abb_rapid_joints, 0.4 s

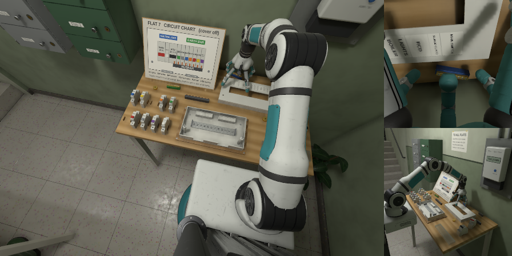R joints -9 50 72 0 57 -20, 716 100 63, 1 0 -100, 87 49 1, 115, tips 0 -118 127, 103 -33 136, 33 46 147, 13 -17 93, -54 -18 147. Torso joints 685. Base. Camera 4 202 760, 43 10 -90, 23 -97 0
MoveAbsJ [-8.7,49.9,72.3,-0.4,56.9,-20.3], vmax, fine, tool0;
g_MoveTo 114.6;
Set_thumb [0.0,-118.3,127.2];
Set_index [103.3,-33.4,136.2];
Set_middle [33.2,46.1,146.6];
Set_ring [12.5,-16.6,93.0];
Set_little [-54.2,-17.8,146.6];
Set_torso [684.6];
Set_base [0.0,0.0,0.0];

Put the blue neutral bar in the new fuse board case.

MoveAbsJ [-9.0,57.6,60.4,-0.6,60.7,-9.4], vmax, fine, tool0;
g_MoveTo 115.0;
Set_thumb [0.0,-118.3,127.5];
Set_index [103.5,-33.2,136.0];
Set_middle [33.2,46.3,146.5];
Set_ring [12.6,-16.6,92.7];
Set_little [-54.3,-17.9,146.5];
Set_base [0.0,-0.2,0.0];
